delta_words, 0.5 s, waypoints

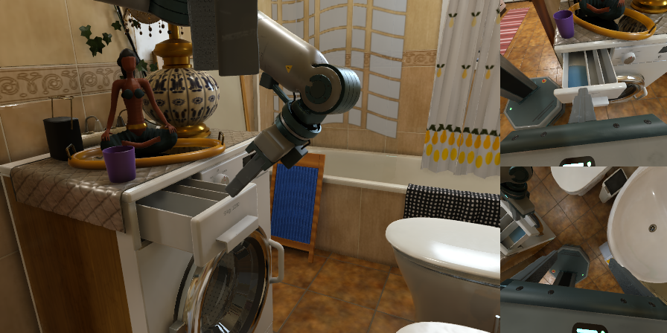R -25 -1 298, 0 100 0, 26 0 -97, 128. L -39 235 632, -60 71 37, 48 -5 87, 0. Camera 1100, -1 29 96, 100 4 0

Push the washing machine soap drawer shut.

R right 0 L right 18 down 55 near 6 tipnear 1 cw 1 tipright 3 open 1
